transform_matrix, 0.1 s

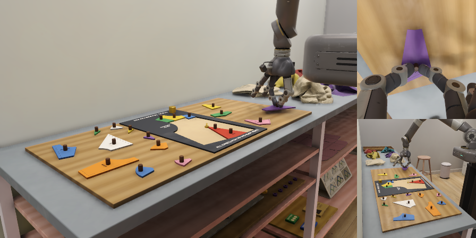R 560 -358 53, 4 -1 -100, 98 -21 4, 6, tips 0 -16 175, 30 115 164, 0 13 177, -30 115 165. Base. Camera -153 670 315, 77 -58 -26, -60 -80 -3
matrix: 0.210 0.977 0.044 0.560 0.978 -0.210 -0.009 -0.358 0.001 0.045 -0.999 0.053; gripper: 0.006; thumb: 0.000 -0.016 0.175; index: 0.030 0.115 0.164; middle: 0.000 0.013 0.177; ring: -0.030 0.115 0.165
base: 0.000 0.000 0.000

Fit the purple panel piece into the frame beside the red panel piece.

matrix: 0.244 0.969 0.044 0.558 0.970 -0.244 -0.010 -0.351 0.001 0.045 -0.999 0.075; gripper: 0.000; thumb: 0.000 -0.008 0.172; index: 0.030 0.107 0.169; middle: 0.000 0.000 0.172; ring: -0.030 0.107 0.170
